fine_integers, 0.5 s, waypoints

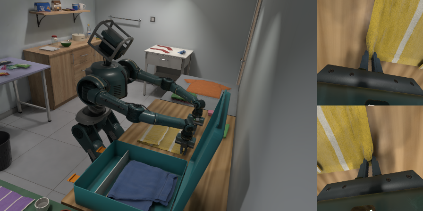R 613 -130 795, -5 11 -99, 100 -1 -5, 11. L 615 118 795, -4 -11 -99, -100 1 4, 10. Base. Camera 788 -1244 1646, -27 85 -45, 93 35 9
61279,-12990,79548,-21518,-21288,-690,1105,61468,11831,79505,21381,-21515,701,1021,0,0,0

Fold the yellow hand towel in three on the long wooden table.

60728,-13078,79203,-21575,-21335,-706,664,60867,11842,79030,21396,-21518,738,642,63,-19,0
